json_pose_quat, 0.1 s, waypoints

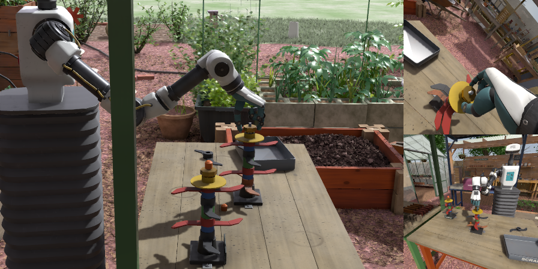R 609 -362 240, 0 0 -100, 100 8 0, 29, tips 15 16 124, 16 77 125, 6 44 68, -9 41 60, -21 39 54. Base. Camera 190 -2082 788, 15 94 -31, 99 -15 1
{"arm": {"position": [0.609, -0.362, 0.240], "rotation": [0.002, -0.677, -0.736, 0.001], "gripper": 0.029, "thumb": [0.015, 0.016, 0.124], "index": [0.016, 0.077, 0.125], "middle": [0.006, 0.044, 0.068], "ring": [-0.009, 0.041, 0.060], "little": [-0.021, 0.039, 0.054]}, "base": [0.000, 0.000, 0.000]}

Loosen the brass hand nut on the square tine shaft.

{"arm": {"rotation": [-0.002, -0.837, -0.547, 0.002], "thumb": [0.016, 0.016, 0.124], "index": [0.016, 0.078, 0.125], "middle": [0.006, 0.044, 0.074], "ring": [-0.009, 0.040, 0.062], "little": [-0.021, 0.039, 0.058]}, "base": [0.000, 0.000, -0.001]}
